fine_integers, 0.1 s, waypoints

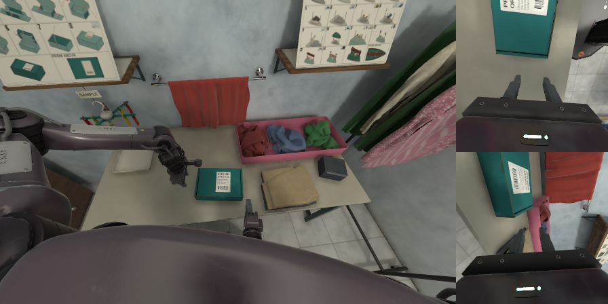R 326 -40 161, 91 14 -38, 37 6 93, 30. L 386 264 181, 3 0 -100, -99 -16 -3, 47. Base. Head 10 55. Camera 124 14 837, 56 10 -82, 17 -99 0
32642,-4026,16132,13888,16250,10883,3029,38637,26362,18067,-23799,20176,-344,4651,0,0,0,1731,9606

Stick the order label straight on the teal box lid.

32672,-4082,16118,13903,16181,10872,3029,38421,27103,18280,-23781,20130,-289,4651,6,-47,1,1557,9601
